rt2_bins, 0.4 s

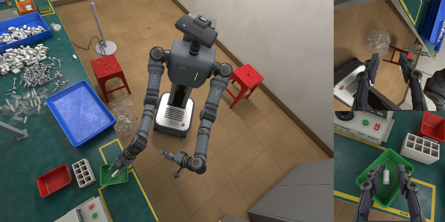R 784 -262 135, 59 -45 -67, -48 -86 15, 33. L 631 -16 91, -17 -76 -63, -16 -61 78, 42. Camera 826 -48 1038, -46 -2 -89, -23 97 9

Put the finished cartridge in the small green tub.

0 122 132 139 128 128 128 177 128 128 128 128 128 128 154
